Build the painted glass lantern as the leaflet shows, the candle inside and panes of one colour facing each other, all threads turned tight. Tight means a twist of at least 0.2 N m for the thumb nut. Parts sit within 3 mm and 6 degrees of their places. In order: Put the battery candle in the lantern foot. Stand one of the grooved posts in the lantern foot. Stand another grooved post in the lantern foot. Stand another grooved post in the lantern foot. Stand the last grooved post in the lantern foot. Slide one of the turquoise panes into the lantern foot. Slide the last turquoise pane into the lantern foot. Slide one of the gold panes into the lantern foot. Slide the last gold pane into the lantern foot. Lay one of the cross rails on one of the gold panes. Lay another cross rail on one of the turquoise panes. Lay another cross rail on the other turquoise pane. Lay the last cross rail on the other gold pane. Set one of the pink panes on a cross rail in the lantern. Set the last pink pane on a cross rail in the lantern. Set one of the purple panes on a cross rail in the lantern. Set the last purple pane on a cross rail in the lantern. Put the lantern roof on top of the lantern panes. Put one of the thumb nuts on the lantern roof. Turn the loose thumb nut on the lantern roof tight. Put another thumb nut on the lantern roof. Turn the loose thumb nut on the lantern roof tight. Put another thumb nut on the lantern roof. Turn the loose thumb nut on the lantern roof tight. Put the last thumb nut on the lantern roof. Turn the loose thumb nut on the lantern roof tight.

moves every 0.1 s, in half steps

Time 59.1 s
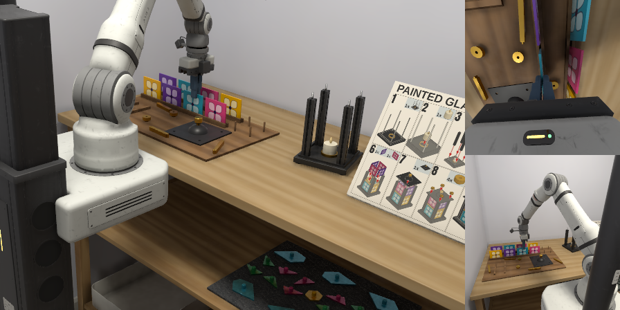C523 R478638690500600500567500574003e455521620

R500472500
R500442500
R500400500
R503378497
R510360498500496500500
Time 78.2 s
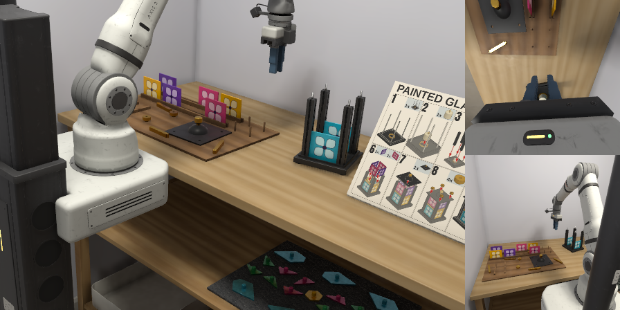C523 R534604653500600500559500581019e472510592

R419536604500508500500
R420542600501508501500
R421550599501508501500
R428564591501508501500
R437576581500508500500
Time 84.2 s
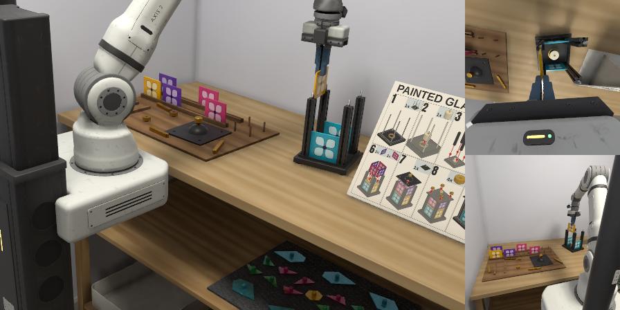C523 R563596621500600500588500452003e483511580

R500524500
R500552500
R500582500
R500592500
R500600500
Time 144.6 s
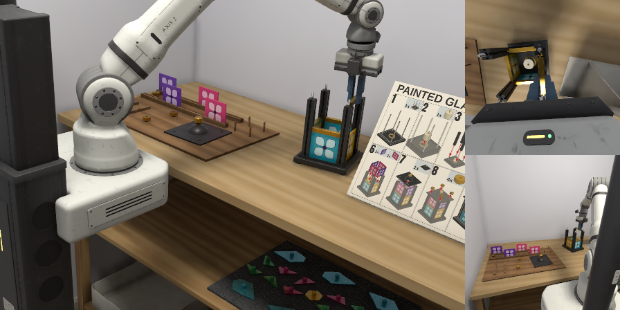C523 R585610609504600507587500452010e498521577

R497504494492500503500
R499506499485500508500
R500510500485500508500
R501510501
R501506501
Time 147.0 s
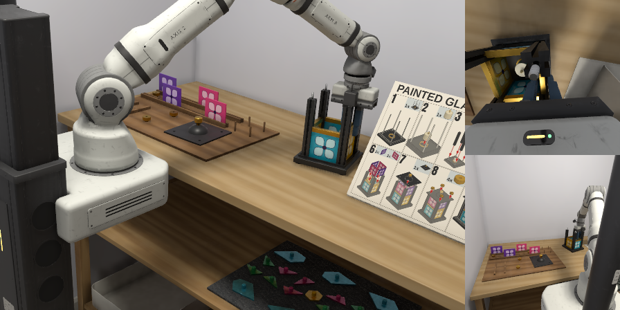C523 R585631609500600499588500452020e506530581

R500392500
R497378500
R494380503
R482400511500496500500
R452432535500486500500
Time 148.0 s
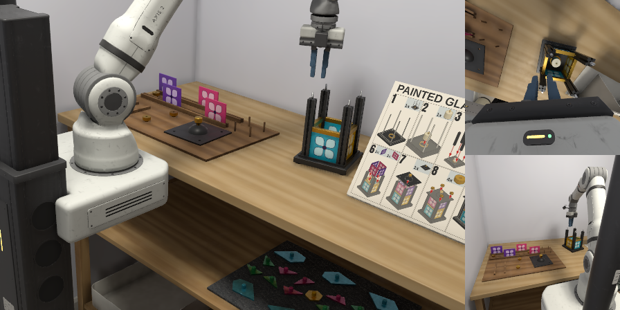C523 R559599628501600500599499483017e482511583

R388518579500450503500
R388520579500450503500
R388524579501450501500
R388526579501450501500
R389530578501450501500
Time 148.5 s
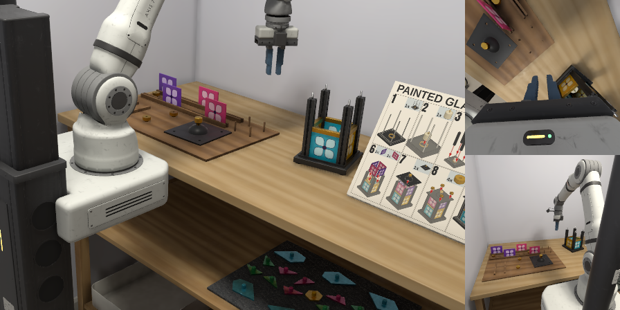C523 R531604648500600500596500527017e469507589

R391534579500450500500
R393540579500450500500
R396548576501452501500
R403564568501454501500
R412576561501458501500
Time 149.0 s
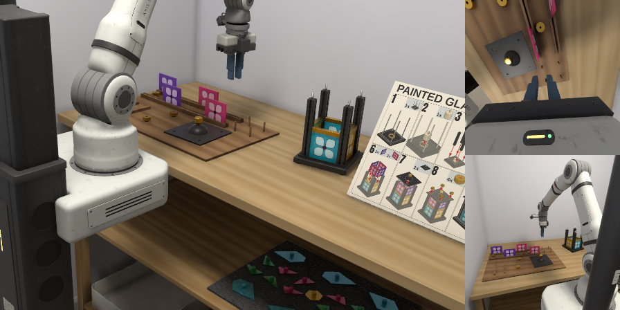C523 R505616667500600500577500564017e462509599

R438576544500472500500
R467566524500486500500
R489540509
R497514503501498501500
R500498500501500501500
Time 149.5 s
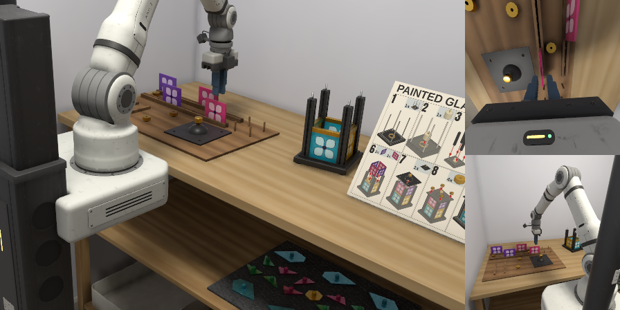C523 R496629674500600500567500574017e461514607

R501498499
hold
R500510500
R500526497
R498540496
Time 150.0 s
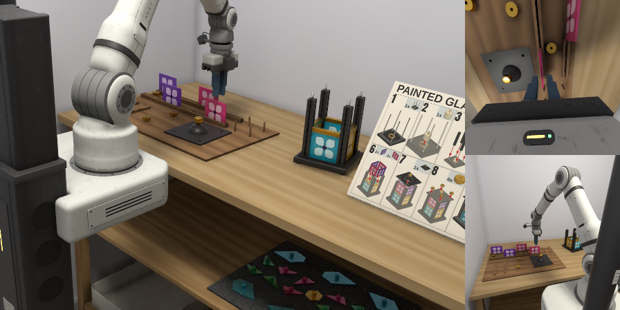C523 R496631673500600500567500574017e462515608

R500544497
R500534500
R500518500
hold
hold
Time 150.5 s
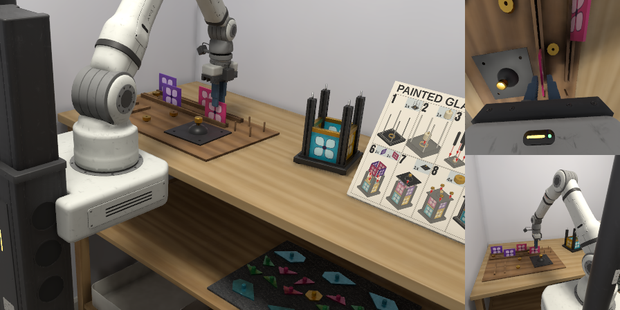C523 R496638673500600500567500574017e463517611

R499498499500500500483
hold
hold
hold
hold
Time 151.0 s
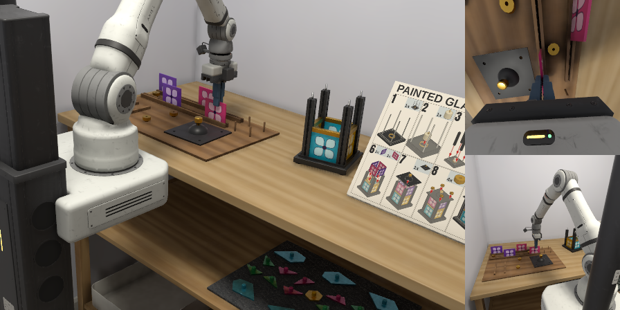C523 R496638673500600500567500574003e463517611

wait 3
R500472500
R501438499
R507398495
R517376491500496500500
R535366483500494500500
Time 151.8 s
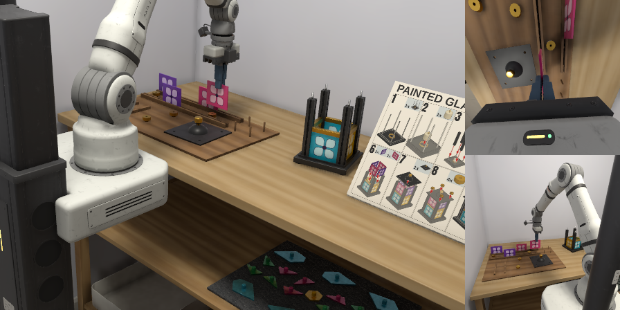C523 R497620672500600500566500575003e460511603

R551370471500492500500
R574384457500492500500
R591398448500492500500
R606420440500492500500
R614436436499490499500
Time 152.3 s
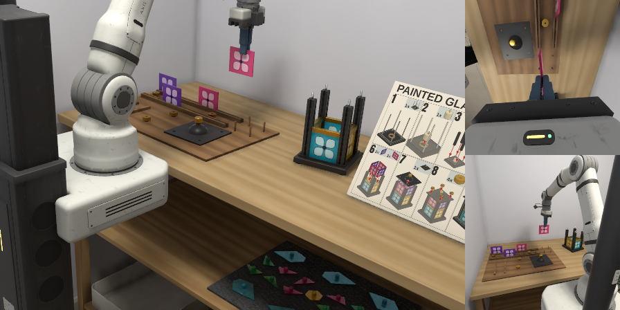C523 R516592661500600501561500579003e462505591

R620454433499490499500
R624466432499492499500
R627476429500492500500
R628482427500492500500
R628488427499490499500
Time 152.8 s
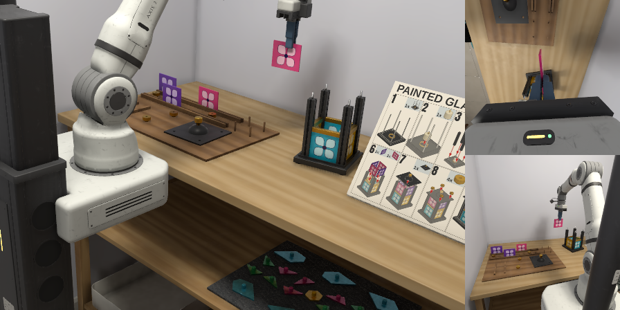C523 R547584644499600500555500584003e475509587

R630492429499490499500
R628498430500492497500
R624506432501494499500
R596520444
R566532463500496500500
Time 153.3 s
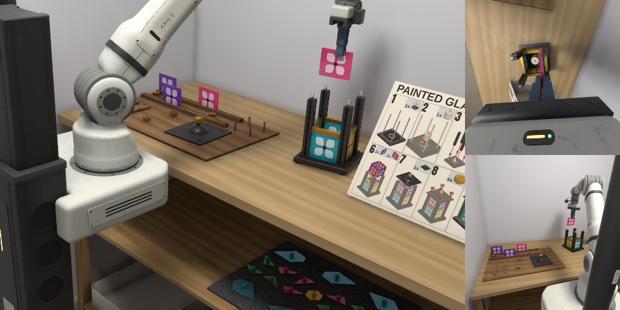C523 R578584626499600500549500587003e494520585

R532524483499498499500
R511510494
hold
hold
hold
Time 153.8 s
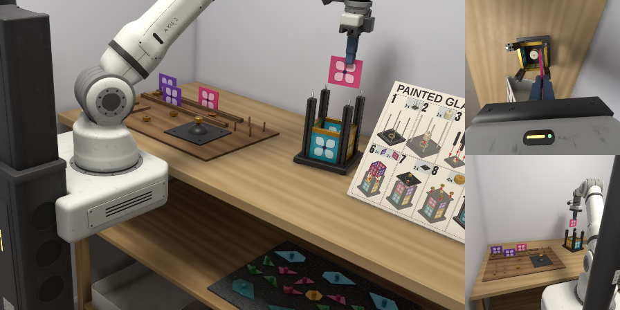C523 R582588624500600500548500588003e497523585

R502504507
R505508513
R506518517
R506524514
R503524508
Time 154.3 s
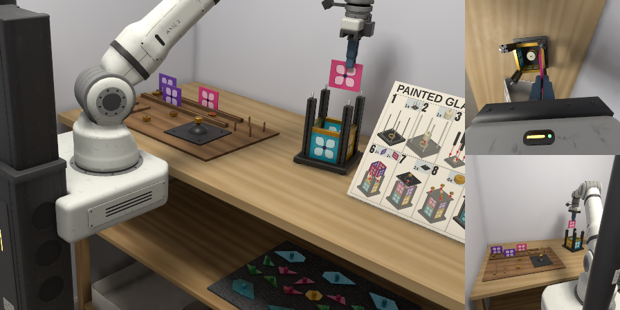C523 R583592627500600500548500588003e499525586

R502522504
R501520501
R500518500
R499510499
hold
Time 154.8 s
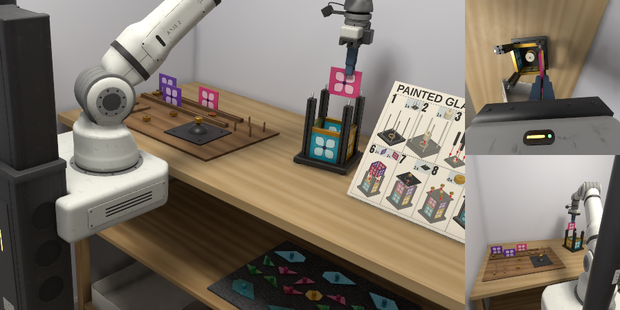C523 R583596627500600500548500588003e500526587

hold
hold
hold
R500524500
R500548500
R500572500
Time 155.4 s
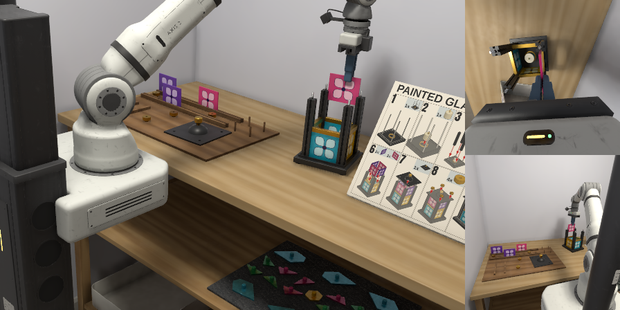C523 R583602627500600500548500588003e500527587

R500576500
R499564499
R500542500500500500513
R500516500
hold
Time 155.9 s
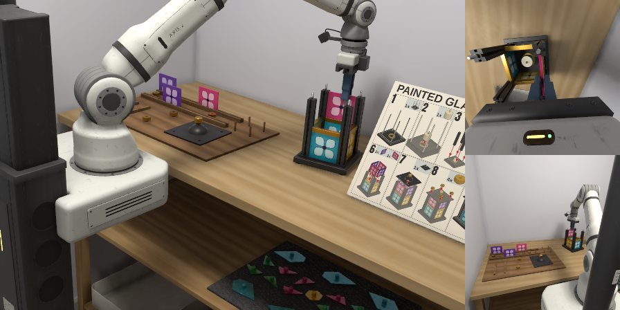C523 R583614627500600500548500588012e502529588

R500502500
hold
hold
R500468500
R496436502
R479420514
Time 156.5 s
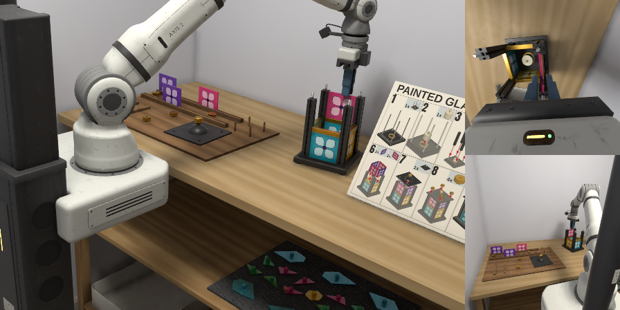C523 R583608627500600500548500588016e501528588

R459432530500502500503
R429456557500504500500
R403478577500506500500
R387494589500506500500
R385504590500508500500
